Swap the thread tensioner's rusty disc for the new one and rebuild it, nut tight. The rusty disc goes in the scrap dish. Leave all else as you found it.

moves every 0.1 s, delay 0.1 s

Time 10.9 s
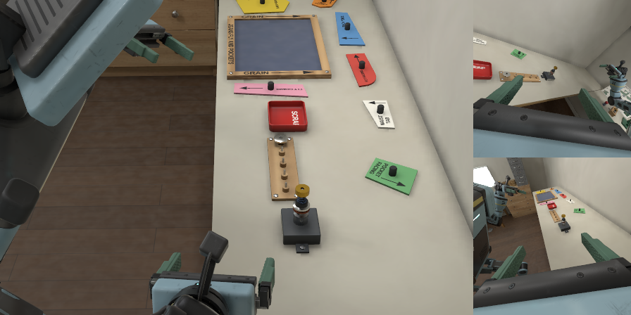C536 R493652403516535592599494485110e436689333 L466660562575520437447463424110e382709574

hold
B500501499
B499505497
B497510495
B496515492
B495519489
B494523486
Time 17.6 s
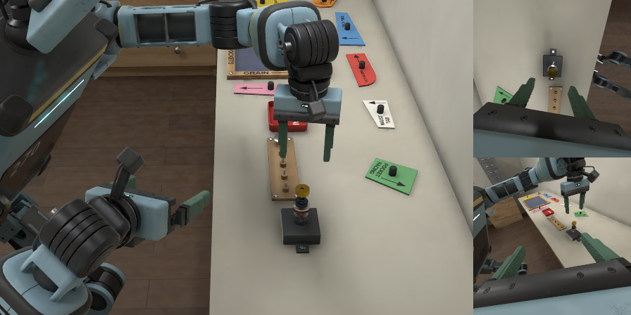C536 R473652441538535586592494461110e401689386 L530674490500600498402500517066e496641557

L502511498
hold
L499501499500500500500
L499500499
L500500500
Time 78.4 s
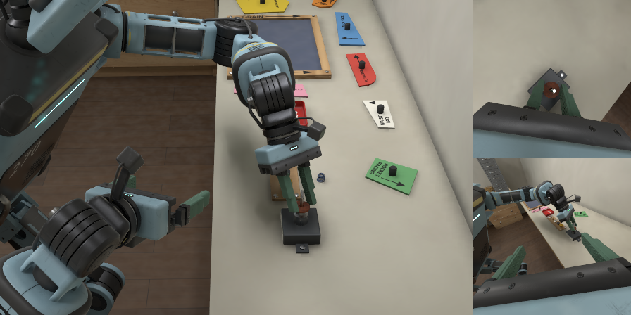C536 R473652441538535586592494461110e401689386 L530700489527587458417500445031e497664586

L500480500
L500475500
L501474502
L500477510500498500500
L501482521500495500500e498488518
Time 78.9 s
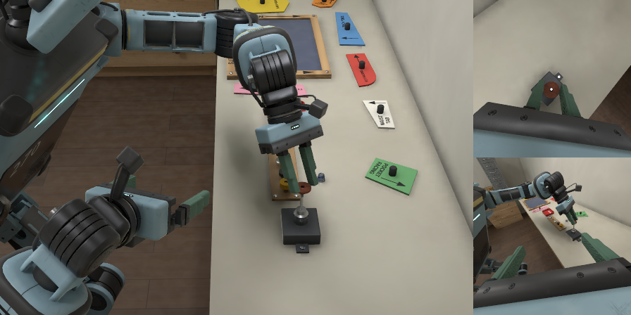C536 R473652441538535586592494461110e401689386 L530689490527587458417500445031e498659585

L500493536500492500500
L501502547500490500500
L501507552500489500500
L500506552500488500500
L500507552501488500500
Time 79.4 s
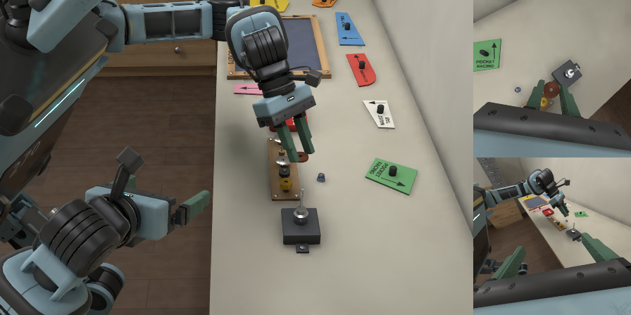C536 R473652441538535586592494461110e401689386 L531687512534586463427500432031e494657602

L501507552501488500500
L500507552500489501500e477498539
L500506552500489501500e474496540
L500506552500488500500e472495538
L500507552500488500500
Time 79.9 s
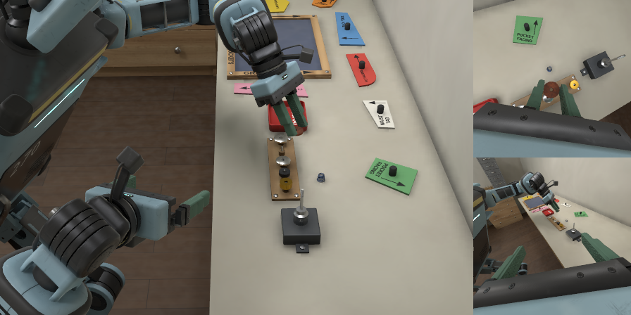C536 R473652441538535586592494461110e401689386 L531690540541586471444500417031e482657624

L500507552500488500500
L500506552501489500500
L500506553501489500500
L500507553500488501500
L500507552500488501500
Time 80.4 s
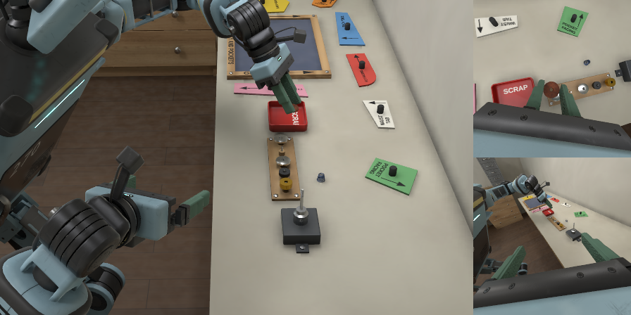C536 R473652441538535586592494461110e401689386 L531694568547586481463500407031e465655641

L501508550500489500500
L500515541500491500500
L500521530500493500500
L500522516
L500518505
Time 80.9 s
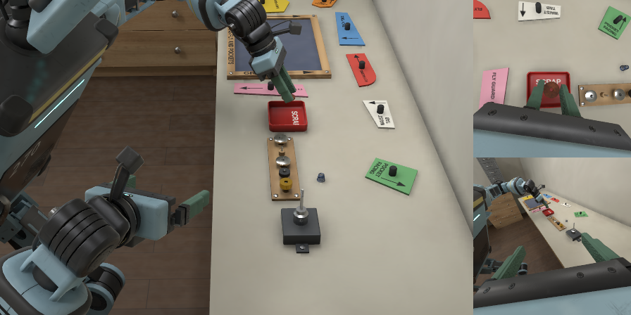C536 R473652441538535586592494461110e401689386 L531701590549587489479500402031e451651650

L500510500
hold
L500501500
hold
hold
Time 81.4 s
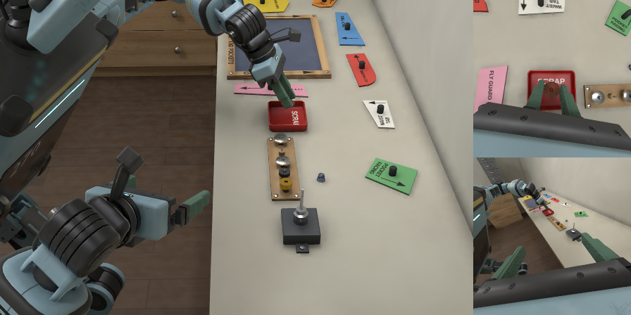C536 R473652441538535586592494461110e401689386 L531705590549587489479500402031e450652651

hold
L499510499
L499521499
L500522499
L500516499
L499509500
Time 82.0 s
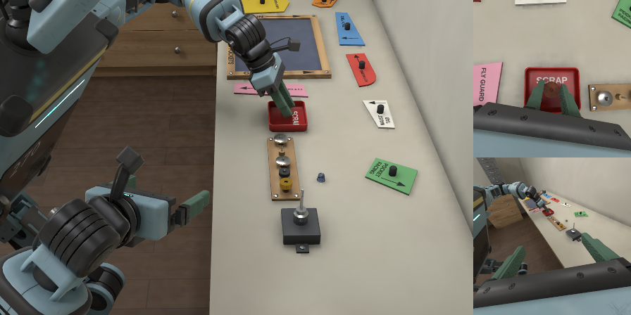C536 R473652441538535586592494461110e401689386 L531712590549587489479500402031e451653650

hold
hold
hold
L500499499500500500515
hold
hold
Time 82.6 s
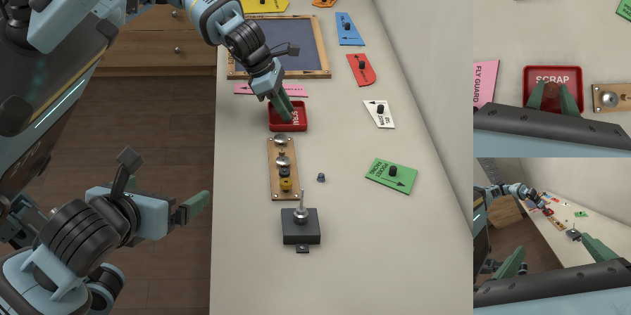C536 R473652441538535586592494461110e401689386 L531714590549587489479500402032e451653650

hold
L501498500
L501495500
L500490500
L500485501
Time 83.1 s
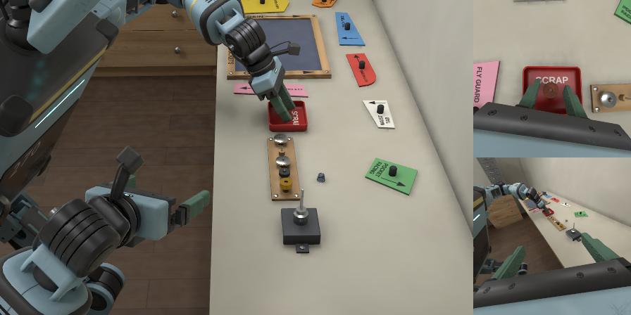C536 R473652441538535586592494461110e401689386 L531713590549587489479500402046e451653650

L500481498500501500500
L499480494500504500500
L497483487500509500500
L496489480500514500500
L495495476500517500500
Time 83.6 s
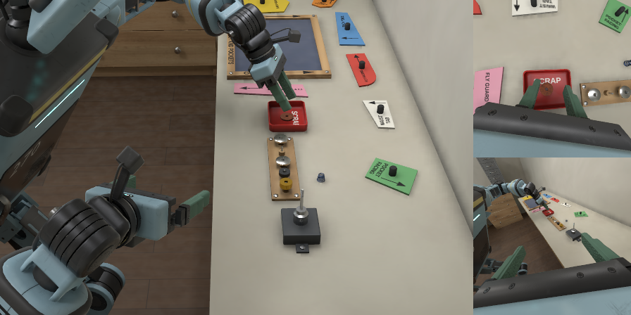C536 R473652441538535586592494461110e401689386 L530704587548586486473500404046e451652650

L495497474500518500500
L495497474500518500500
L495496474500518500500
L495496474500518500500e512501494
L495497474500518500500
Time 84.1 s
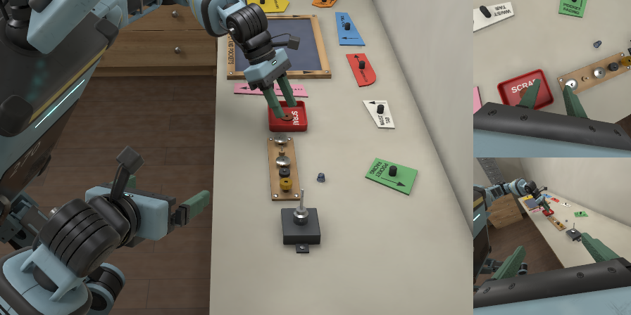C536 R473652441538535586592494461110e401689386 L527701574541587472443500418046e455654648

L495501476500517500500
L494508478500515501500
L496513484500511500500
L498517492499506500500
L499514499
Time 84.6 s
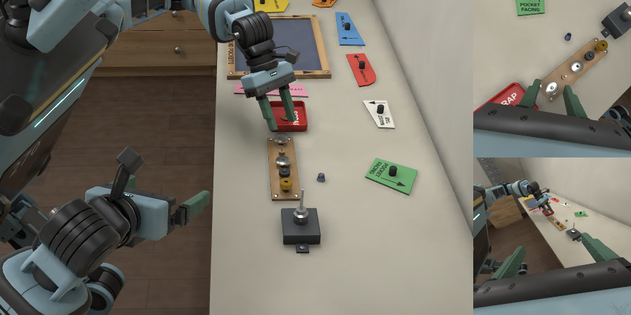C536 R473652441538535586592494461110e401689386 L525704562531587462422500437046e461656644

L500507500500500500500
hold
L500500500
hold
hold
hold
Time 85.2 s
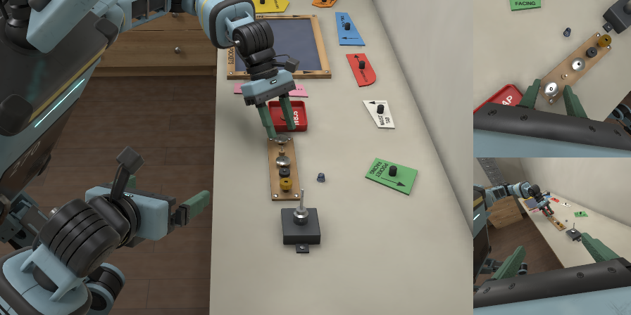C536 R473652441538535586592494461110e401689386 L525707561531587461421500438046e462657644

L500507499
L501514499
L501511499
L500504500
hold
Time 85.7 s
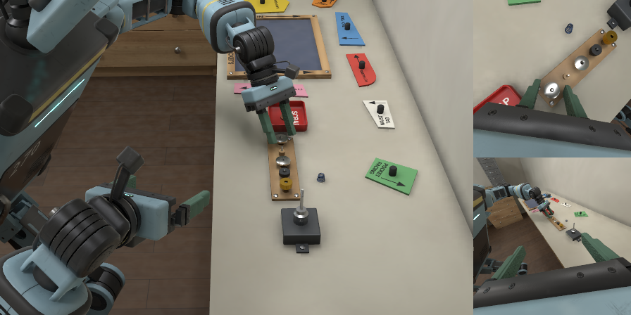C536 R473652441538535586592494461110e401689386 L525711561531587461421500438046e462658644

hold
L500500500500500500460
L500500500500500500460
L500500500500500500460
L500500500500500500469
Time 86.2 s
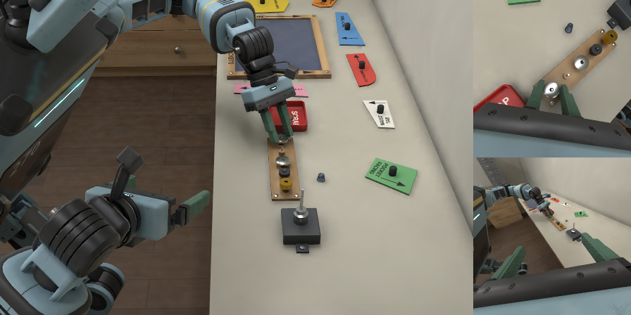C536 R473652441538535586592494461110e401689386 L525711561531587461421500438031e462658644

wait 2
L500497500
L500494500
L500491500
L500488500
L501482499
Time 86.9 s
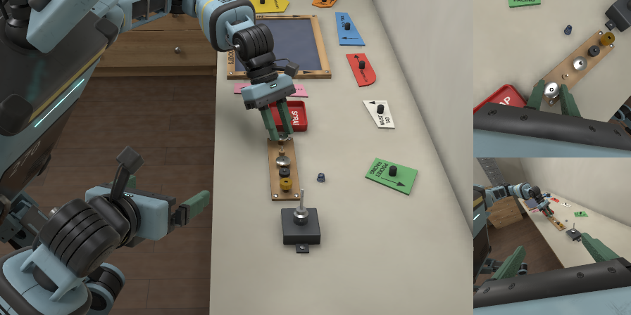C536 R473652441538535586592494461110e401689386 L525709561531587461421500438031e462657644

L501476496
L501472485
L502471473500501500500e522497484
L503478460500502500500e531500475
L504485452e535502469
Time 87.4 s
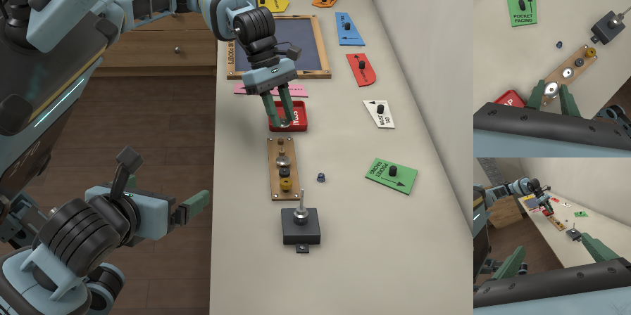C536 R473652441538535586592494461110e401689386 L525696555530587461421500439031e467656640

L504489449500501500500
L504490449500502500500
L504490449
L504490448500502500500
L504490448
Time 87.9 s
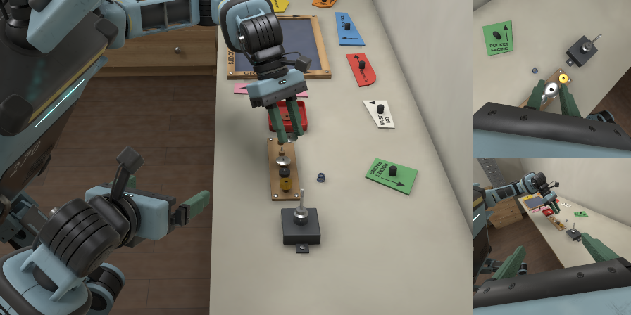C536 R473652441538535586592494461110e401689386 L527690528529587460419500441031e485657621

L504491448500502499500e522496455
L504490449e519493454
L504491450500501500500e516492452
L503495454499502500500
L503501461
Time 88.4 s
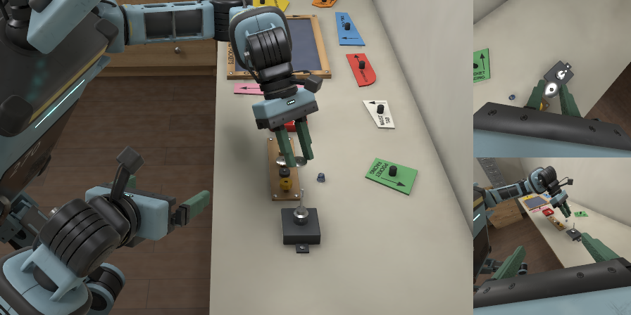C536 R473652441538535586592494461110e401689386 L529685500528587460417500444031e496655595

L502509477
L501513491
L500510500
hold
hold
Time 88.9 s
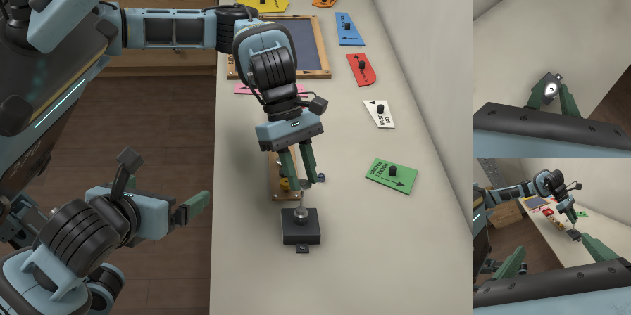C536 R473652441538535586592494461110e401689386 L530688489527587458417500445031e498657585

hold
L500500500
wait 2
L500501499
L500503499
L500506500
L500507500
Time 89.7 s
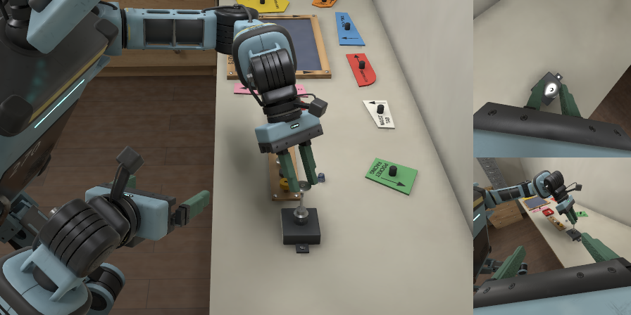C536 R473652441538535586592494461110e401689386 L530689489527587458417500445031e498657585

L500505500
hold
hold
hold
L500514500
L500527500
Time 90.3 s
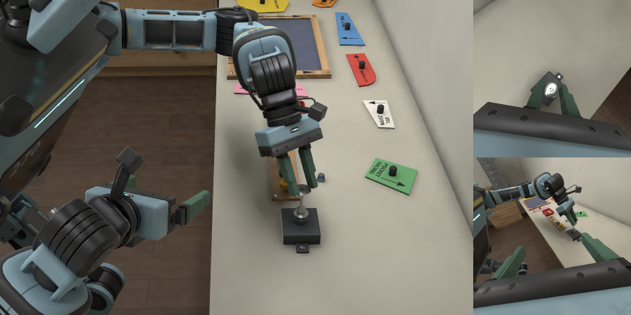C536 R473652441538535586592494461110e401689386 L530691489528587458417500445031e498658585

L500529500
L500520500
L500511500
hold
hold
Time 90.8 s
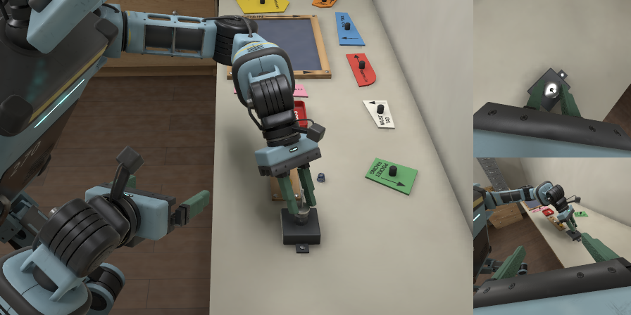C536 R473651441538535586592494461110e401689386 L530702489528587458417500445031e497664586

hold
L500501500500500500515
L500500500
L500496500
L500491500
L500487500
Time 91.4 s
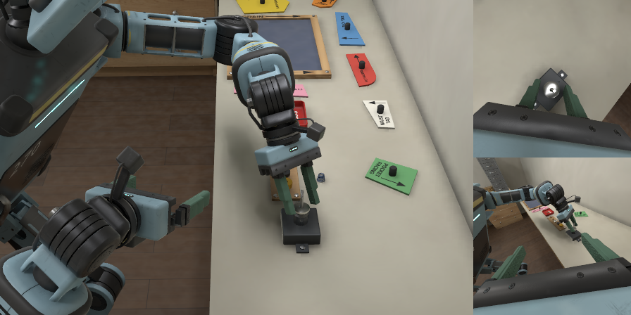C536 R473652441538535586592494461110e401689386 L530701489528587458417500445046e497663586

L500484500
L500481500
L500480501
L499481507
L498485516501499500500
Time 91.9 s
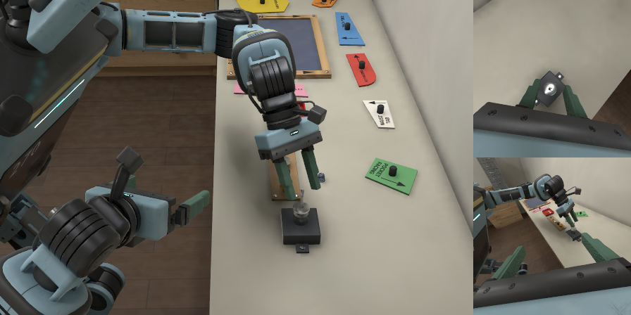C536 R473652441538535586592494461110e401689386 L530692489528587458417500445046e498659586

L497495530e495494527
L496505541500498500500
L496511547
L495513548500498501500
L495512548500498501500
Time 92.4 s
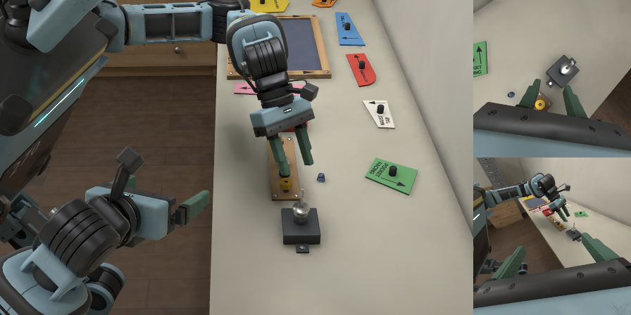C536 R473652441538535586592494461110e401689386 L528692509529587459418500443046e494658602

L495512548500498500500
L495512548500498500500
L495513546500498500500
L495517538500498500500
L496521528
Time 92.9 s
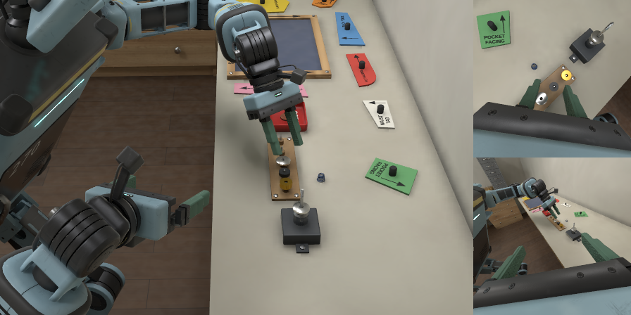C536 R473652441538535586592494461110e401689386 L526699534531586460421500439046e481660625

L498521515e489499513
L500517506e496501504
L501509501
L500504500
hold
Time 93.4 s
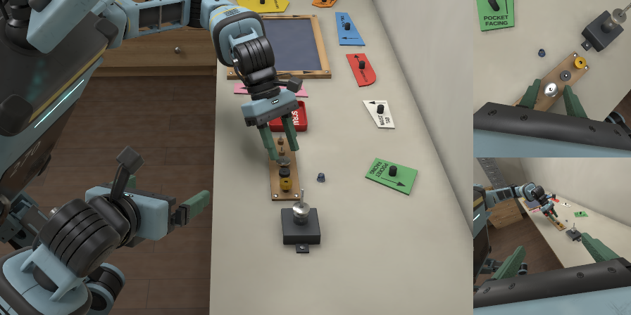C536 R473651441538535586592494461110e401689386 L525707540531587461421500439046e476661631

hold
hold
L500508499
L501514499
L501512500
L500504500
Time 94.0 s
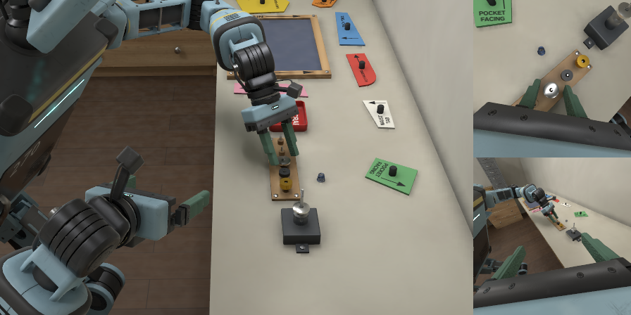C536 R473652441538535586592494461110e401689386 L525711540531587461421500439046e476662631

hold
hold
L500500500500499501460
L500500500500499501460
L500500500500500500464
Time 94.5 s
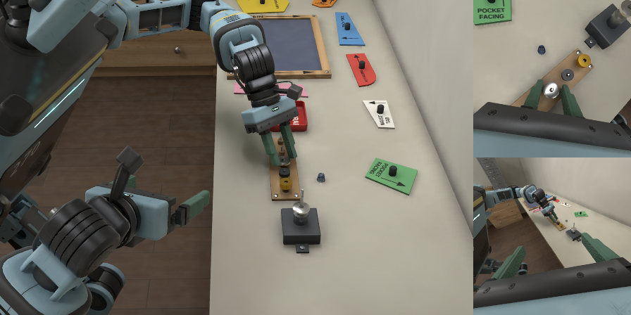C536 R473652441538535586592494461110e401689386 L525711540531587461421500438032e476663631

hold
L500500500
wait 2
L500497500
L500494500
L500491500
L500488500
